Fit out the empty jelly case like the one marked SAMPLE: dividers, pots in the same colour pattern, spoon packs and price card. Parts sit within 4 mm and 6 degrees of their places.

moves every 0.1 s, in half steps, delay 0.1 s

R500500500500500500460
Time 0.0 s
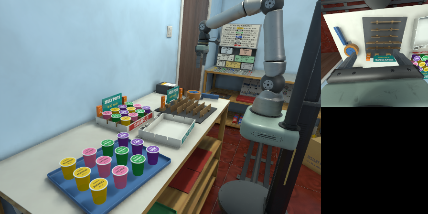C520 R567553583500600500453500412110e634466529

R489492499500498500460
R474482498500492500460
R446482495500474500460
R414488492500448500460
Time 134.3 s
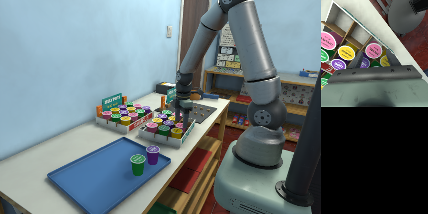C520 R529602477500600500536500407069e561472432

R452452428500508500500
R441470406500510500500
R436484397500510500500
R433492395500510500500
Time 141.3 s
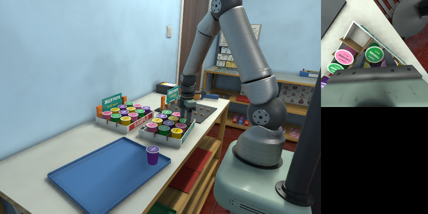C520 R536610493500600500537500407053e555478444

R500502500500500500516
hold
hold
hold
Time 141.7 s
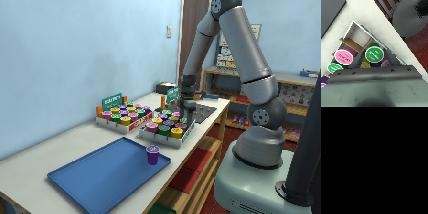C520 R536611493500600500537500407069e555478444

R500490500
R500476500
R497458494
R490446484
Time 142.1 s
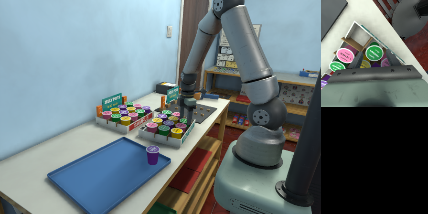C520 R536605493500600500537500407069e558476440

R477444461500504500500
R462452431500508500500
R450466409498510499500
R443482401498510499500
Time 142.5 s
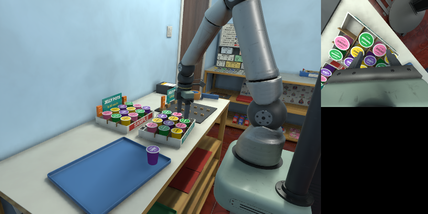C520 R528595479500600500532500405069e563470428

R441492397500512500500
R443498396500512500500
R443500396500510500500
R441500397500512500500
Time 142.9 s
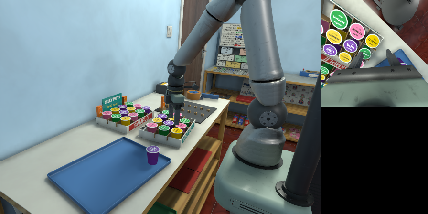C520 R516594456500600501524501403069e564468419

R440500394497512501500
R442504395497512501500
R447508403500510500500
R451512412500508500500
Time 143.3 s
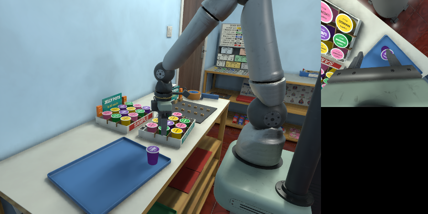C520 R503595433500600500515500401069e560469413

R465520437e467512476
R481528468
R492524489
R498512499
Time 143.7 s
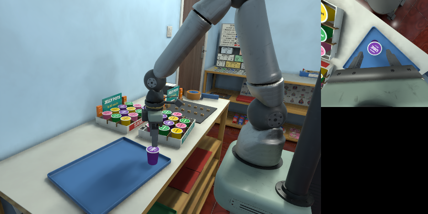C520 R498600424500600500513500401069e554472409

hold
hold
R500500500
R500508500
R500520500
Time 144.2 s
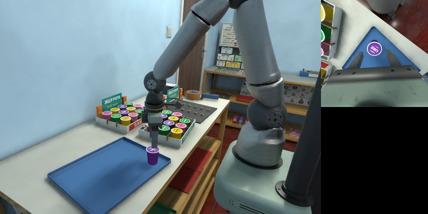C520 R498600424500600500513500401069e553472409

R500532500
R500538500
R500536500
R500528500
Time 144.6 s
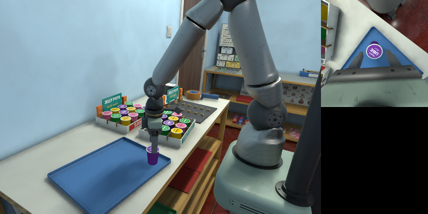C520 R498608424500600500513500401069e547475410

R500518500
hold
hold
hold
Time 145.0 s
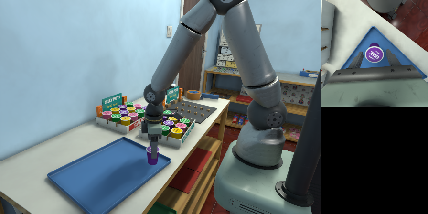C520 R498611424500600500513500401069e545476410

R500500500500500500471
hold
hold
hold
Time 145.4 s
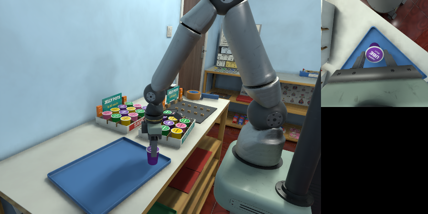C520 R498611424500600500513500401053e545476410

R500490500
R500474500
R501454503
R504434509
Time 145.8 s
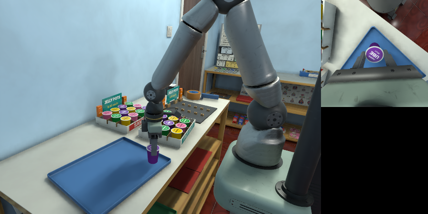C520 R498607424500600500513500401053e549473410

R516424531500498500500
R532422560500494500500
R546438585500492500500
R554460600500492500500
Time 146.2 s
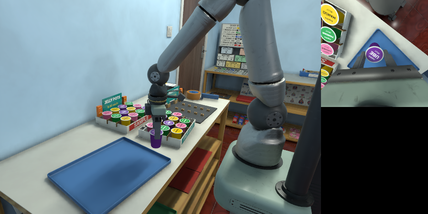C520 R503591434500600500516500401053e565468413

R556480608501490498500
R559492612501490498500
R561500613500490500500
R560502610500490500500
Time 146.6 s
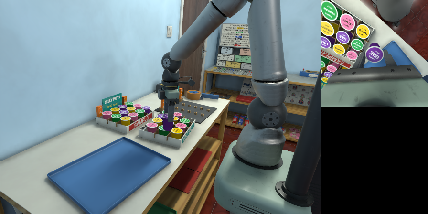C520 R516587458500600499524500403053e569467418

R560500610501490498500
R559500612501490498500
R559502612502490501500
R559502612502490501500e478516547
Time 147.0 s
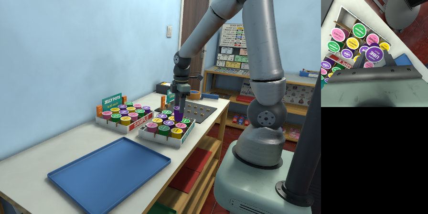C520 R529587482500600499531499405053e566469427

R556506606502492501500
R550512596501494498500
R540520570501496498500
R521528538
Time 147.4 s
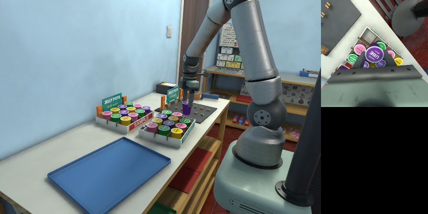C520 R541589504500600499536499407053e562474439

R506526514
hold
hold
R501498498
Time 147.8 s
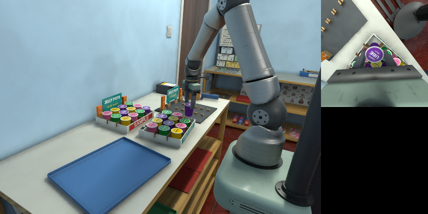C520 R542593508500600500537500407053e560475442

hold
hold
R500516500
R500534500
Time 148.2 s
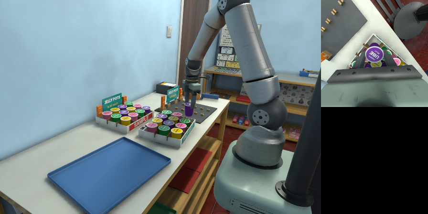C520 R543594508500600500537500407053e560476442

R500550500
R498556499
R499550502
R500538500
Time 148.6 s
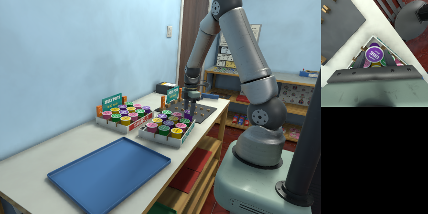C520 R542606508501600500537500407053e556480448

R500528500
R500520500
R500510500
hold
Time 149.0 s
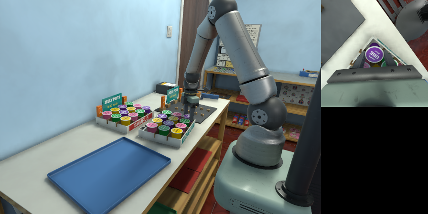C520 R543610508500600500537500407053e554482451

hold
R500502500500500500516
hold
hold
hold
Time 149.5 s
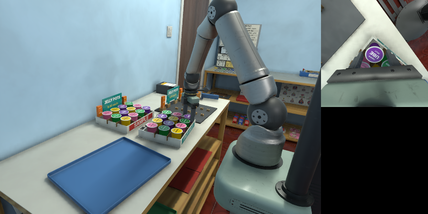C520 R543611508500600500537500407069e554482451

R500492500
R500476500
R498456499
R494440499e512476464
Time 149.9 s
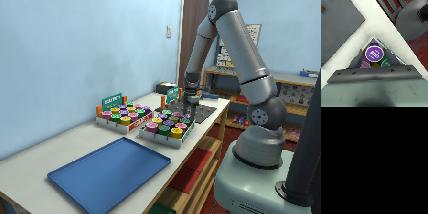C520 R542607508500600500537500407069e556480448

R479426498500494500500e513476457
R452416493500482500500e514476455
R427424489500474500500e506484463
R404444486500472500500e488496476
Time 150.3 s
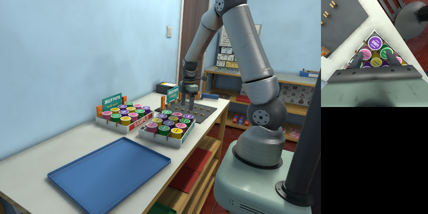C520 R535590507500600500545500411069e559475439

R389466483498470499500
R384484480498470499500
R381496481499470502500
R381500481499470502500
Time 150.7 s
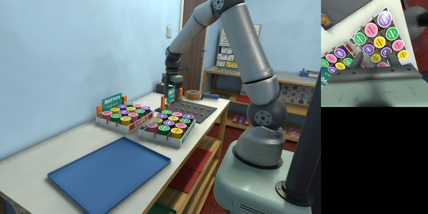C520 R511584503501600500564499423069e551478438

R381502481500470500500
R380504483502470501500
R388508482501474503500
R400512484499480502500
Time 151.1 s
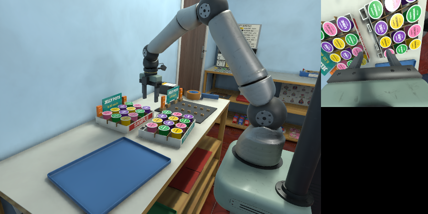C520 R485584498500600500580500439069e539486440

R427520489500488500500
R463530494500494500500e468526501
R488526498
hold
